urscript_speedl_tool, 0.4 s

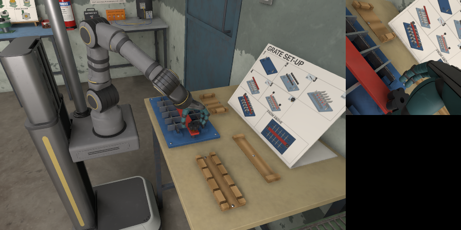R 72 477 642, 0 100 0, 92 0 40, 61, tips 16 1 104, 21 74 105, 5 75 105. Base. Camera 1408, 0 57 82, 100 1 0

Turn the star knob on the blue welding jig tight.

speedl(in_tool([-0.004, -0.001, 0.000, 0.00, 0.00, 0.00]), a=5)
rq_move(69)
set_thumb([-0.005, 0.001, -0.001])
set_index([0.000, 0.000, 0.000])
set_middle([0.000, 0.000, 0.000])
set_base([0.000, 0.000, 0.000])
